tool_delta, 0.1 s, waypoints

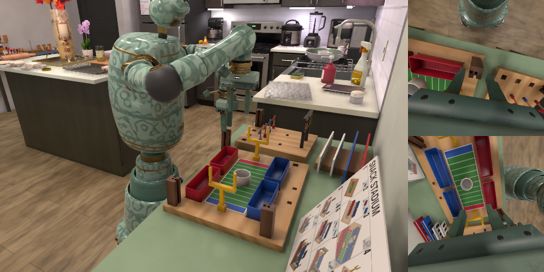R 111 294 866, 1 100 0, -89 0 46, 46. L 91 435 1061, 1 100 0, 46 -1 89, 47. Base. Camera 566, 0 41 91, 100 0 0

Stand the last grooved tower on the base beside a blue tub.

R499500500500499500500 L491551476500500500501 B500500500
